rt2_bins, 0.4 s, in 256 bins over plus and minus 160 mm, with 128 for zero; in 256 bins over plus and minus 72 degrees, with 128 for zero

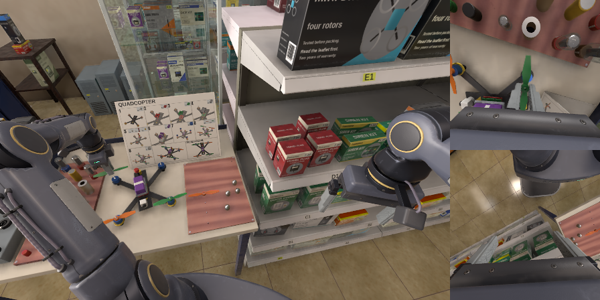R 307 -204 305, 0 0 -100, 0 100 0, 110. L 416 568 95, 0 -1 -100, 80 60 -1, 15. Base. Camera 51 20 701, 68 16 -72, 23 -97 0

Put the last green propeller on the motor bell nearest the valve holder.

0 128 128 128 128 128 128 0 129 132 113 128 128 128 255 128 128 128
